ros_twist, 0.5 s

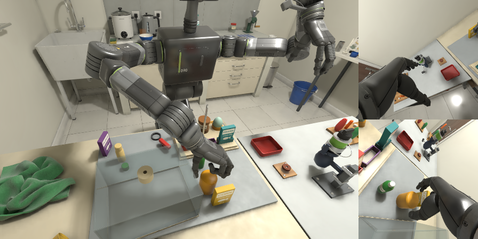R 634 -137 92, 24 -6 -97, 22 97 0, 68, tips 15 5 125, 24 88 125, 7 88 126, -10 41 65, -22 39 60. L 465 274 326, 0 0 -100, -100 0 0, 96, tips 15 12 123, 21 -106 124, 4 -106 125, -13 -107 122, -28 -104 102. Base. Camera 886 -328 550, -73 25 -64, 31 95 2

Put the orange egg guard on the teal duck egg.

right_twist: {linear: {x: -0.001, y: -0.001, z: -0.043}, angular: {x: 0.00, y: 0.00, z: 0.00}}
right_gripper: {position: 0.057}
right_thumb: {thumb_x: 0.002, thumb_y: 0.013, thumb_z: 0.000}
right_index: {index_x: 0.000, index_y: -0.013, index_z: 0.000}
right_middle: {middle_x: -0.001, middle_y: -0.012, middle_z: -0.001}
right_ring: {ring_x: 0.000, ring_y: 0.000, ring_z: 0.003}
right_little: {little_x: 0.001, little_y: 0.000, little_z: 0.000}
left_twist: {linear: {x: 0.000, y: 0.000, z: 0.000}, angular: {x: 0.00, y: 0.00, z: 0.00}}
left_gripper: {position: 0.096}
left_thumb: {thumb_x: 0.000, thumb_y: 0.000, thumb_z: 0.000}
left_index: {index_x: 0.000, index_y: 0.000, index_z: 0.000}
left_middle: {middle_x: 0.000, middle_y: 0.000, middle_z: 0.000}
left_ring: {ring_x: 0.000, ring_y: 0.000, ring_z: 0.000}
left_little: {little_x: 0.000, little_y: 0.000, little_z: 0.000}
cmd_vel: {linear: {x: 0.000, y: 0.000}, angular: {z: 0.000}}
